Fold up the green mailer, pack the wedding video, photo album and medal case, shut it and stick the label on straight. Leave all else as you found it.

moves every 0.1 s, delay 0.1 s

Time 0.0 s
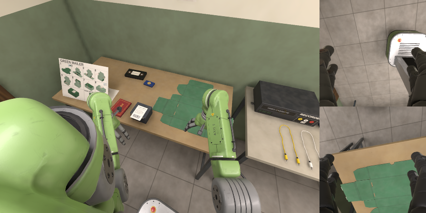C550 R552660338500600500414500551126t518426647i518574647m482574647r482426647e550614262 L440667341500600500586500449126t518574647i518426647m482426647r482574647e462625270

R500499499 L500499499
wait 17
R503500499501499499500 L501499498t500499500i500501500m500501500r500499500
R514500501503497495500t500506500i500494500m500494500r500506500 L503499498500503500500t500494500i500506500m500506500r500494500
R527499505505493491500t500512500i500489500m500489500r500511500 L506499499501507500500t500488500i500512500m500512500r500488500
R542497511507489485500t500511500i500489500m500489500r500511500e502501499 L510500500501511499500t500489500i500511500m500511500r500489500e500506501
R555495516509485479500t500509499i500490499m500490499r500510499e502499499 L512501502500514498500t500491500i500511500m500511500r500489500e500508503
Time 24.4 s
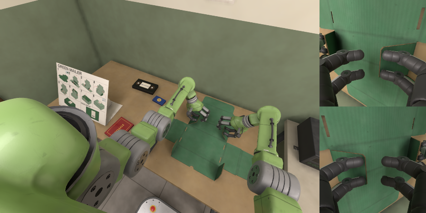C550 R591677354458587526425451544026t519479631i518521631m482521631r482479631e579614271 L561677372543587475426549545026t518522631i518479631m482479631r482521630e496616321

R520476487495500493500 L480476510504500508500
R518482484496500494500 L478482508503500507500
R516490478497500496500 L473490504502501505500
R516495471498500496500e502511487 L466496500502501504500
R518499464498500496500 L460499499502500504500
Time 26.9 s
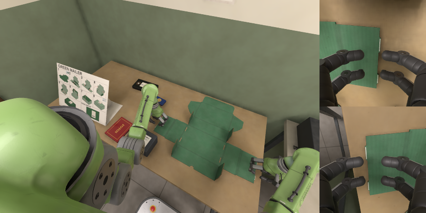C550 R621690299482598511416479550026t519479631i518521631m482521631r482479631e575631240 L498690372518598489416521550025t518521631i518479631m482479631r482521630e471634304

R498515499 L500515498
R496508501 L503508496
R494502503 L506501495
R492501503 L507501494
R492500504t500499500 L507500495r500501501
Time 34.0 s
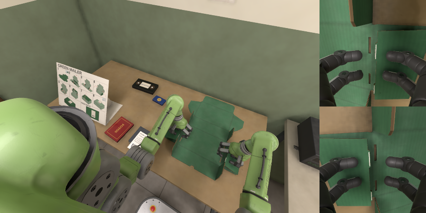C550 R588687318478597513417474550038t518472630i518526629m482525629r482474629e564630243 L531687352523596487417526550035t518527629i518476629m482476629r482525629e479636294

R514470491502500503500i500505502r500494502e508492500 L485470507498500497500e496492509
R516471489501500503500r500494501 L482471510499500498500
R518473489 L481472512
R521475489r500499500 L480475512
R523482492498500497500r500501500 L482483515501500503500
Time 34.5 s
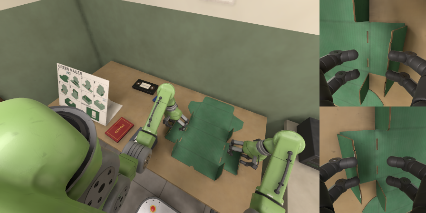C550 R595673314472595517419468549043t518470631i518529631m482530630r482469630e568627242 L524673357528595484419532549044t518530631i518470631m482471631r482530631e477632298

R524492496496500494500 L486492519503500506500
R521499499496500493500 L490498518504500507500
R515501501496500494500 L493501514504500506500
R508500501498500496500 L496501508502500504500
hold
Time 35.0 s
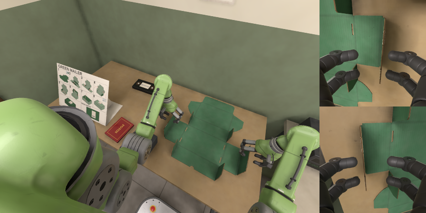C550 R607668312481597511417478550044t518470631i518530631m482530630r482470630e572623245 L516669366519597488416522550044t518530631i518470631m482471631r482530631e478628304

R500499498500500499500
L500499498501500500500
hold
hold
R500506500 L500505500
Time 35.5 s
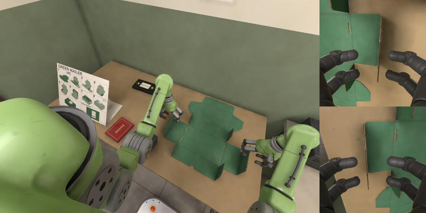C550 R608668312482598511416479550044t518470631i518530631m482530630r482470630e572623246 L516669367518598489416521550044t518530631i518470631m482471631r482530631e478628304

R501513499 L500513500
R501521499 L500521500
R501528499 L501527499
R498531501 L503530498
R494530503 L504530497
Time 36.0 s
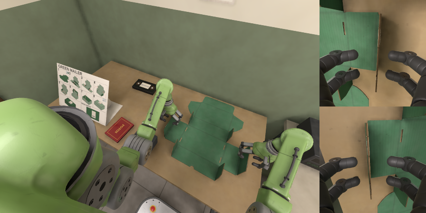C550 R609678312482598510416479550044t518470631i518530631m482530630r482470630e572627246 L517678367518598489416521550044t518530631i518470631m482471631r482530631e478632304

R492528503 L504528496
R493525503 L504525496
R494520502 L504520497
R495516501 L503516497
R495510501 L504510496
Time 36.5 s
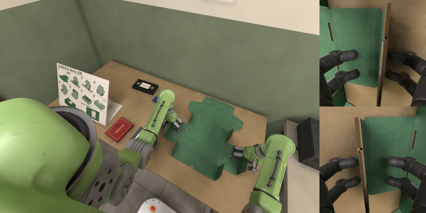C550 R605692314482598510416479550044t518470631i518530631m482530630r482470630e571632245 L519692366518598489416521550044t518530631i518470631m482471631r482530631e478636302

R494504503 L505504495
R492501503 L506501494
R492500503 L506500495
R494500502 L505500496
R496499501 L503499497
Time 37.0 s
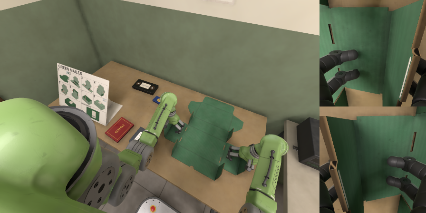C550 R603695316483598510416480550045t518469631i518530631m482530630r482469631e570633246 L522695364517598490416520550045t518531631i518470631m482471631r482531630e479636301

R497498501t500502500 L502498498499500499500t500498500r500497500
R498496500501500502500t500503500 L501496498499500498500t500497500
R498493500r500503500 L501493498499501498500t500496500r500496500
R497491500502500502500t500504499r500504500 L501491498499501498500
R497489500502500503500 L502489498498500497500t500496499r500495499
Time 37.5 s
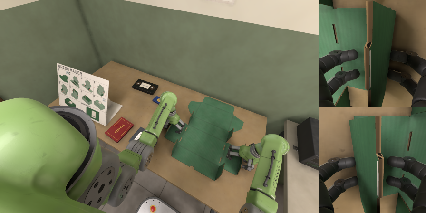C550 R602693316481598511416478550046t518468631i518530631m482530630r482468631e569632245 L522693364519598489416522550046t518532631i518470631m482471631r482532631e479636300

R497488501502500504500t500505499r500505499 L503488497498500496500
R495486502502500504500 L504485497498500496500t500495499r500495499
R493483503503500504500t500506498 L506482496497500495500t500495498r500495499
R491481505503500505500 L508481494496500495500
R489480506503500506500r500505498 L510481492496500494500t500494498r500495499
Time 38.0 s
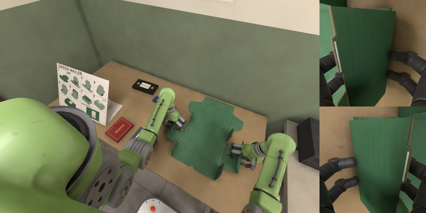C550 R601686317476596515418472549045t518468631i518530631m482530630r482469631e570630245 L523686363525596485418529550046t518532631i518470631m482471631r482531631e478634302

R487482507504500507500t500506498 L512483491496500494500r500495499
R486485507504500507500t500506499 L514485491496500494500
R489491505 L511491492497500496500
Rt500503501r500502501 Lr500498501
R499505499500500500500r500500502 L499505499499500500500r500499502
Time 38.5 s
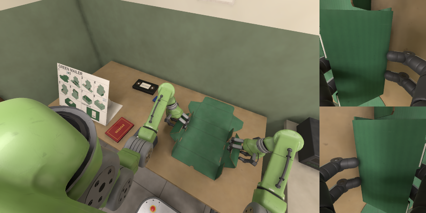C550 R596677320468593520421462547041t518473629i518530631m482530630r482473629e571628246 L529677361533593481421538548042t518528629i518470631m482470631r482528629e479632303

R504511496499500498500t500501501r500499502 L494512502501500502500t500499501
R507516495497500497500t500500502r500498503 L492517503502500504500r500501503
R507519495497500496500t500499502r500497503 L492519503502500505500t500501502
R509515493498500497500 L490515504501500504500r500502503
R512508491498500498500t500501501r500498502 L487508506501500502500t500500501
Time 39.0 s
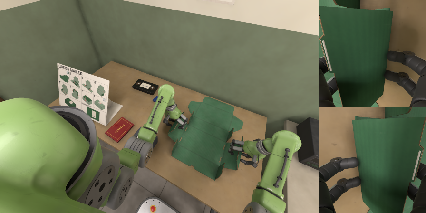C550 R600682318473595517418468548043t518471630i518530631m482530630r482471630e571629246 L525682363528595484419532549043t518529630i518470631m482470631r482528630e479633303

R511501492 L488501506501500501500
R505498495t500499500r500500499 L493498502t500501500r500501499
hold
Rt500498499
Ri500501500 Lt500501500m500499500
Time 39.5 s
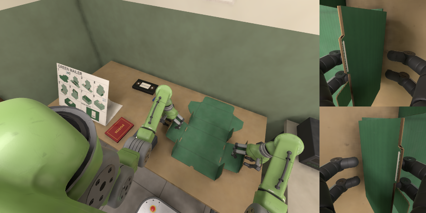C550 R604684315474596515418470549042t518471631i518530631m482530630r482470631e572629245 L521684365525595485418530549043t518529631i518470631m482470631r482530631e477633303

R500494499t500495503i500506505m500506505r500494505 L499494500t500505503i500494505m500494505r500506505e501501502
R501487498500500499500t500492509i500509511m500508511r500491511 L498487500500500501500t500508507i500492508m500492508r500508508e501500503
R502477497t500486515i500514514m500514514r500486514 L497477501
R503467497499500499500t500485511i500517510m500516510r500483510 L497468501501500501500
R503463497499500498500t500484506i500518505m500518505r500482505 L496464500501500502500
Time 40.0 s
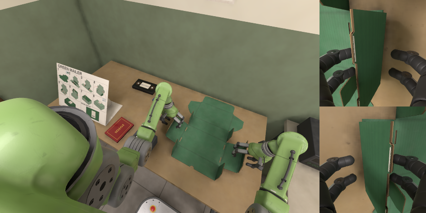C550 R604678314475596515418471549063t519461640i518540641m482540641r482460642e572627245 L520679365525596485418529549058t518537637i518462638m482463638r482538638e477632303

R502464498499500498500t500482502i500517502m500517502r500483502 L495464500501500502500
R495471502498500498500 L495470493501500503500
R486479508497500496500r500494500 L495478484502500504500t500501500
R476490514496500494500e490498511 L495489473503501505500
R469498518496500493500 L495497465503501506500
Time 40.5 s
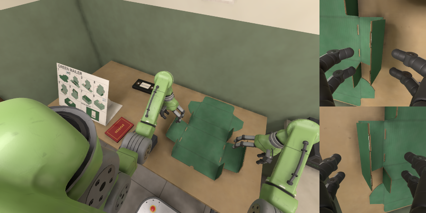C550 R603662316481597512417477550108t519438647i518562647m482562647r482438647e571620247 L517662363520597488416523550059t518538638i518462639m482462639r482538639e477625302

R463502521495500492500 L494502458504500508500
R459503524495500492500 L493504453505500509500
R460508524495500492500 L495505454504500508500
R464515522496500493500 L497507459503500507500
R471525518498500495500 L502512467502500506500
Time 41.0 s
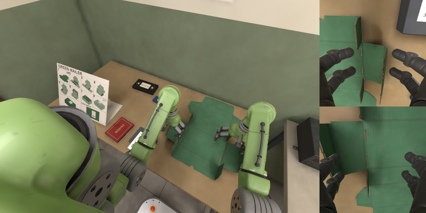C550 R584664328495600502415495552109t519437647i518563647m482562647r482437647e562620256 L514662341507600497414507551060t518538638i518462639m482462639r482538639e473628281

R479535512 L507518476501500504500
R485540508500500499500 L509518484
R489539506 L508514491500500501500
R492533504 L505508495
R494525502
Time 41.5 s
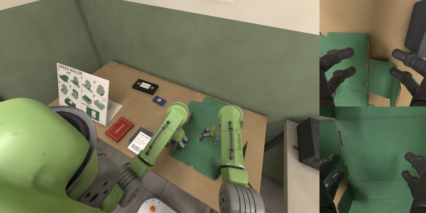C550 R573682335501600499414501552109t519437647i518563647m482562647r482437647e557625260 L517670329500600500414500551060t518538638i518462639m482462639r482538639e470633274

R496518500
R498514499
R500512499 L500500499
R500511499
R500511498500500500500
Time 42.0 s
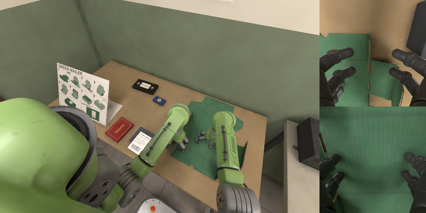C550 R571691336500600500414500551109t519437647i518563647m482563647r482437647e557627260 L518671329500600500414500551060t518538638i518462639m482462639r482538639e470634274

hold
R501511498
hold
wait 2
Ri500501500 L501500501
Rr500501500 L502501502
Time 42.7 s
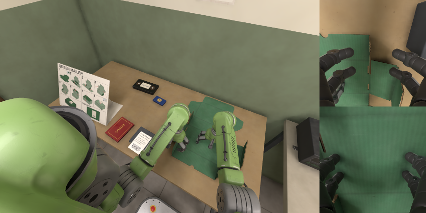C550 R571692337500600501414500551109t519437647i518563646m482563647r482436646e557627262 L518671330500600500414500551060t518538638i518462639m482462639r482538639e471634275

L502501503
Rr500501501
L501500501
Rt499500500i500501501r500502501
L501501500
L502505500
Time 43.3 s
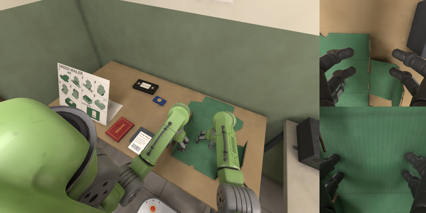C550 R571692337500600501414500551110t518437646i518563646m482563646r482437646e557628262 L518671330500600500414500551060t518538638i518462639m482462639r482538639e471634275

L503511500
L504516499e498505497
L504519498e497504496
Rr500502501 L503517498e498505497
Re500504499 L502513499e499506498
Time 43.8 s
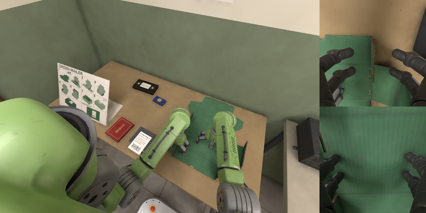C550 R571691337500600501414500551110t518437646i518563647m482563647r482437646e557627262 L520679329500600500414500551060t518538638i518462639m482462639r482538639e471636274

L502506500
hold
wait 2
Lm500507504r500493504
Rt501500500
Rt501500501i500500501r500502502 Lm500509502r500490502
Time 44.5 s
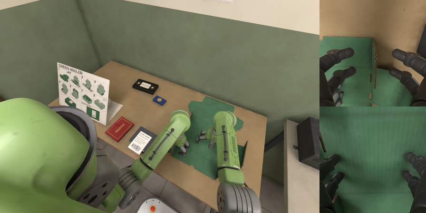C550 R571691337500600501414500551110t518437646i518563647m482563647r482437646e557627262 L520680329500600500414500551060t518538638i518462639m482465641r482536641e470637274

Lm500512499r500487499
Lm500513498r500487498
L501501501m500512498r500487498
Lm500512498r500488498
Ri500501500 Lm500511498r500489498
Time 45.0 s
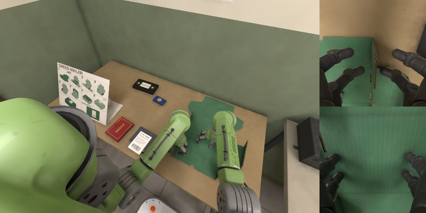C550 R571691337500600501414500551110t519437647i518563647m482563647r482437647e557627262 L520680329500600500414500551060t518538638i518462639m482480640r482520641e471637274

Rt500501499r500503500 Lm500511498r500489497
Lm500511497r500489497
Lm500511497r500489497
Rt499500500 Lm500511497r500489497
Lm500511496r500488496
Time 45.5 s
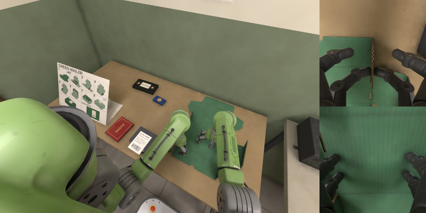C550 R571691337500600501414500551110t519437646i518563646m482563647r482437646e557627261 L520680329500600500414500551060t518538638i518462639m482492639r482507639e470637274

L501500502498500501500m500512495
L502499503495500502500
L504498505493500504500
L505497507492500505500
Re500504499 L506497508490500506500e518476522
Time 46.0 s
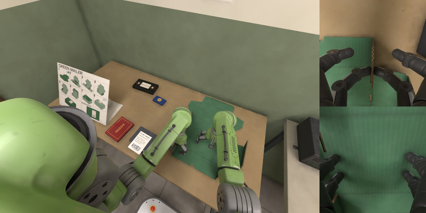C550 R572691337500600501414500551110t518437646i518563646m482563647r482437646e557627262 L521679330497600494414500551060t518538638i518462639m482493640r482507640e473634278

Ri500500501 L506497510488500507500
Rr500503502 L507497512488500507500
Ri500499501 L509497514490500506500
Rt500500501e499504498 L512500520e519479526
L514503524500500500500e515487520
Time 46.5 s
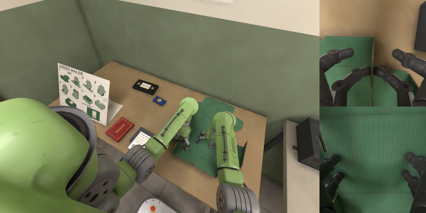C550 R572692338500600501414500552110t518437646i518564647m482563647r482437647e557629262 L523678334485596475414500551060t518538638i518462639m482493640r482507640e484623291

Rt501500500e500500498 L513507522506500497500e506500509
L511511518510500494500
L509513515512500493500
L507515511512500493500
Ri500499500r500503501 L506515508510500494500
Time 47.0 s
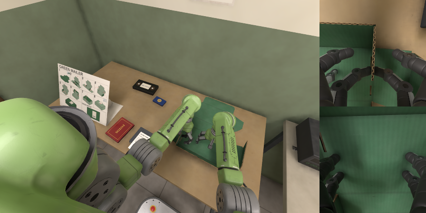C550 R571693337500600501414500552110t519437647i518563647m482563647r482437647e557628262 L529682344491598485414500551060t518538638i518462639m482493640r482507640e487624295

L505514507508500495500
L503512505507500496500
L502509503505500497500
Rt499500500i500499501
hold
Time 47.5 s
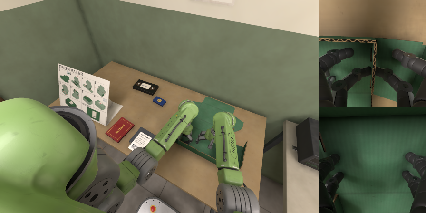C550 R571693337501600501414500552110t519437647i518563646m482563647r482437647e557629261 L532688348500600499414500551060t518538638i518462639m482493640r482507640e483630290

Rr500504501
hold
Lm500509496r500491496
Rr500504501 Lm500503499r500497499
L501500500t500501501i500499501m500499500r500501500
L501496500t500502502i500498502m500499500r500501500
Rt500501500 L501491501t500502504i500498504m500498500r500502500
L501486503t500503504i500497504m500498499r500502499
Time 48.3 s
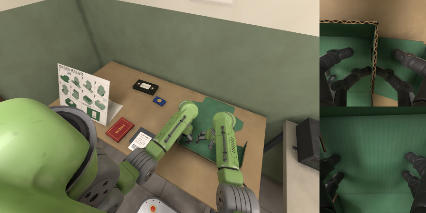C550 R571693337500600501414500552110t518437647i518563646m482563646r482437646e557628261 L532687348500600500414500551062t518539639i518461640m482492640r482509641e483630289

L503482505t500508505i500493506m500490495r500510495
Ri500498501 L506477511t500510504i500492504m500484493r500516493
Ri500498502 L509472516t500506502i500496502m500481493r500519493
Rt501500500r500504501 L512470521t500501502i500501501m500481499r500519499
L514472525t500497501i500503500m500483506r500516506
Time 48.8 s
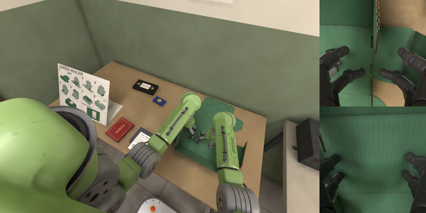C550 R571693337500600501414500552110t518437646i518563646m482563646r482437646e557628261 L534676352500600500414500551082t518550646i518452646m482478633r482522634e486625294

L518480529t500496500i500504500
Ri500497501 L520489533t500496500i500504498m500495504
L521496535t500496499i500505496r500501501
L522500534t500496497i500505495
L519504529t500496496i500504495
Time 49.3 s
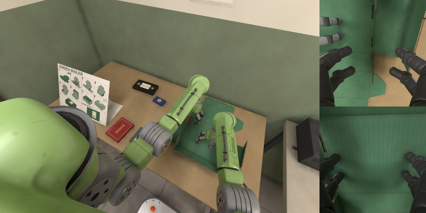C550 R571693337500600501414500552111t519437646i518563647m482563647r482437646e557628261 L544667368500600499414500551071t518545646i518458644m482461639r482538640e497614309

Rt499501501 L514508522t500496495
L508512513t500497496i500500498
L503513506
Rr500505502 L501509502
Ri500497501 L501503500
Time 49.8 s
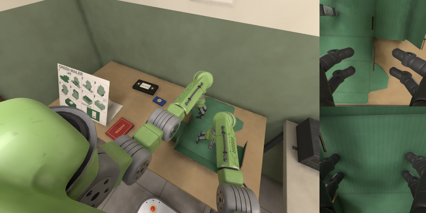C550 R571693337500600501414500552111t519437647i518563647m482563647r482437646e557628261 L550671378500600499414500551061t518539640i518462639m482461639r482538640e503608318

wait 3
Rt499501500
Ri500496501
hold
L500501499
Rt500501500
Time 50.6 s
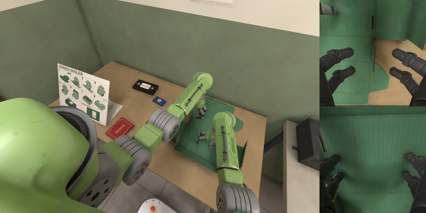C550 R571693337500600501414500552110t518437647i518563646m482563647r482437647e557628261 L550672379500600500414500551061t518538640i518461639m482461639r482538640e503609318

L500500500
hold
L501503500
L502508500
Rt501501500 L503512500
L504516500
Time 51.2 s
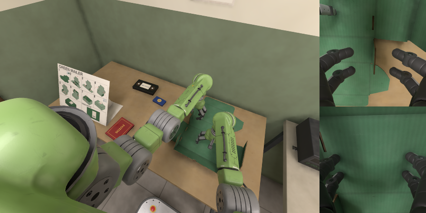C550 R571693337501600501414500552110t518437647i518563646m482563647r482437647e557629261 L551674378500600500414500551061t518538640i518461639m482461639r482538640e504609318

L503517499500501500500
Rt500501500 L503513500
Rr500506501 L502508500
hold
Ri500495502
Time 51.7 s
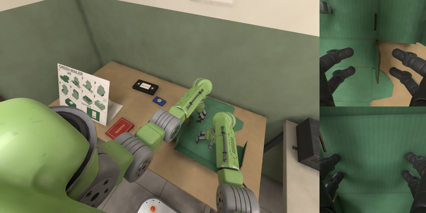C550 R571693337500600501414500552110t519437646i518563646m482563647r482437646e557629261 L552681378500600499415500552061t518538640i518461639m482461639r482538640e505610318

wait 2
Lt500498507i500507504m500507504r500493504
hold
Lm500511501r500489501
Rr500506502 Li500500503m500514498r500486498
Rt499500500 Li500497503m500514498r500486498
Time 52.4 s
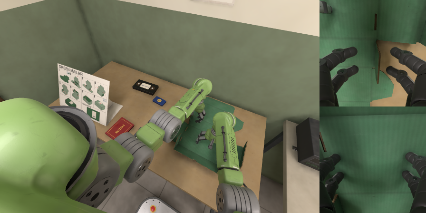C550 R571693337500600501414500552110t519438646i518563647m482563647r482437646e557628261 L552680378500600500415500552053t518537646i518467643m482468643r482532643e505611318

Lt500501500i500496503m500512499r500487498
Li500497502m500512499r500488498
Lm500512498r500488498
Lm500512497r500488497
Rt500499501r500507502 Lm500512496r500488497
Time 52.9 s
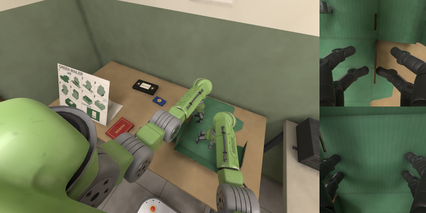C550 R571693337500600501414500552110t518437646i518563647m482563647r482437646e557628261 L552680378500600500415500552059t518538647i518463647m482488640r482512640e505611318

Ri500494501 Lm500512496r500488496
Lm500512495r500488495
Rt501500500 L500501500501500500500
L500501499502500499500m500512494
L499500497504500497500
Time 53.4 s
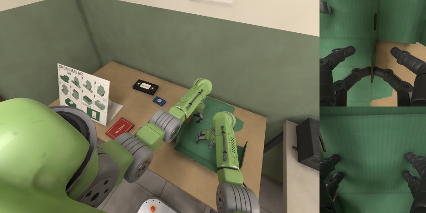C550 R571693337500600500414500552110t518437647i518563646m482563646r482436647e557628261 L552680378500600500415500552059t518538647i518462647m482493640r482507640e505611318

Ri500495502 L498499495507500496500
L496499493509500495500r500488494
L495499491511500493500
L493499488512500492500
L488499479511500493500
